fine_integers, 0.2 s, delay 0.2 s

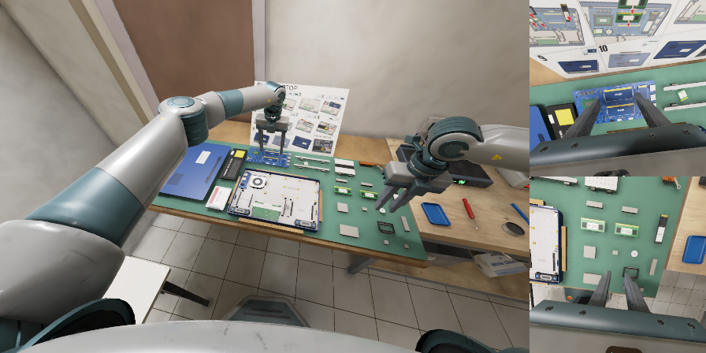R 449 -349 118, 0 0 -100, -15 -99 0, 31. L 767 21 53, 0 0 -100, -14 -99 0, 82. Base. Camera 134 3 597, 65 5 -76, 8 -100 0
44856,-34869,11814,-31322,2301,-19,3106,76712,2091,5327,-31305,2139,-16,8223,0,0,0

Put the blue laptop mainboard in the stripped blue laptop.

44868,-34871,11800,-31320,2302,-16,3106,76606,2036,3607,-31298,2134,-26,8223,-5,6,2
